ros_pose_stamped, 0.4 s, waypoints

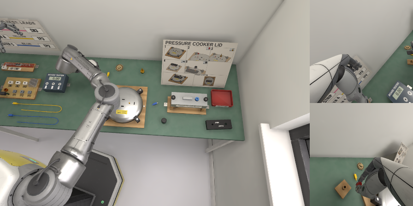R 686 28 104, 1 0 -100, 84 -54 0, 1, tips 16 37 134, 18 61 135, 7 48 72, -11 44 63. L 598 359 358, 0 0 -100, -100 0 0, 104, tips 9 10 133, 25 -112 135, 7 -113 135, -11 -113 131. Base. Camera 243 -532 1084, 35 13 -93, 33 -94 -1
right_pose: {position: {x: 0.6856, y: 0.0284, z: 0.1039}, orientation: {x: 0.877, y: 0.480, z: 0.004, w: 0.000}}
right_gripper: {position: 0.0012}
right_thumb: {thumb_x: 0.0163, thumb_y: 0.0370, thumb_z: 0.1338}
right_index: {index_x: 0.0179, index_y: 0.0609, index_z: 0.1354}
right_middle: {middle_x: 0.0068, middle_y: 0.0479, middle_z: 0.0718}
right_ring: {ring_x: -0.0106, ring_y: 0.0444, ring_z: 0.0632}
left_pose: {position: {x: 0.5983, y: 0.3593, z: 0.3579}, orientation: {x: 0.707, y: -0.707, z: 0.000, w: 0.002}}
left_gripper: {position: 0.1037}
left_thumb: {thumb_x: 0.0088, thumb_y: 0.0099, thumb_z: 0.1331}
left_index: {index_x: 0.0249, index_y: -0.1125, index_z: 0.1348}
left_middle: {middle_x: 0.0065, middle_y: -0.1125, middle_z: 0.1353}
left_ring: {ring_x: -0.0113, ring_y: -0.1131, ring_z: 0.1313}
base: {forward: 0.0000, left: 0.0000, turn_left: 0.000}

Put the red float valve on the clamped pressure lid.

right_pose: {position: {x: 0.6283, y: -0.0568, z: 0.1154}, orientation: {x: 0.967, y: 0.253, z: 0.000, w: -0.001}}
right_gripper: {position: 0.0000}
right_thumb: {thumb_x: 0.0171, thumb_y: 0.0481, thumb_z: 0.1301}
right_index: {index_x: 0.0192, index_y: 0.0495, index_z: 0.1311}
right_middle: {middle_x: 0.0068, middle_y: 0.0479, middle_z: 0.0688}
right_ring: {ring_x: -0.0106, ring_y: 0.0464, ring_z: 0.0604}
left_pose: {position: {x: 0.5981, y: 0.3582, z: 0.3584}, orientation: {x: 0.707, y: -0.707, z: 0.000, w: 0.001}}
base: {forward: 0.0000, left: 0.0002, turn_left: 0.000}
